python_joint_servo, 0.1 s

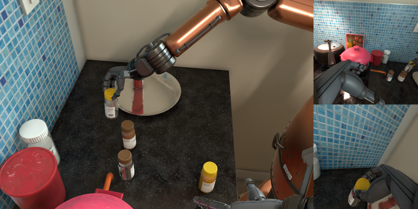R joints 5 69 24 65 -108 41 128, 735 -84 159, 38 32 -87, 71 -70 5, 32, tips 13 17 104, 17 61 105, 3 62 105, -10 57 102. L joints 36 3 0 131 86 32 -71, 421 292 305, 31 -71 -63, -88 -47 8, 81, tips 13 10 103, 18 -89 104, 3 -89 105, -11 -90 102. Torso joints 186. Camera 505 552 771, 9 -70 -71, -99 -13 0
right.servo_j([0.084, 1.200, 0.427, 1.139, -1.889, 0.714, 2.233])
right.gripper.move(0.032)
right.move_thumb(0.013, 0.017, 0.104)
right.move_index(0.017, 0.061, 0.105)
right.move_middle(0.003, 0.062, 0.105)
right.move_ring(-0.010, 0.057, 0.102)
left.servo_j([0.630, 0.059, -0.006, 2.291, 1.508, 0.555, -1.247])
left.gripper.move(0.081)
left.move_thumb(0.013, 0.010, 0.103)
left.move_index(0.018, -0.089, 0.104)
left.move_middle(0.003, -0.089, 0.105)
left.move_ring(-0.011, -0.090, 0.102)
torso.move(0.186)

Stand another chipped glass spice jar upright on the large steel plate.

right.servo_j([0.139, 1.113, 0.393, 1.280, -1.937, 0.753, 2.384])
right.gripper.move(0.017)
right.move_thumb(0.015, 0.037, 0.099)
right.move_index(0.017, 0.048, 0.102)
right.move_middle(0.003, 0.054, 0.103)
right.move_ring(-0.010, 0.056, 0.102)
left.servo_j([0.630, 0.058, -0.006, 2.291, 1.508, 0.555, -1.247])
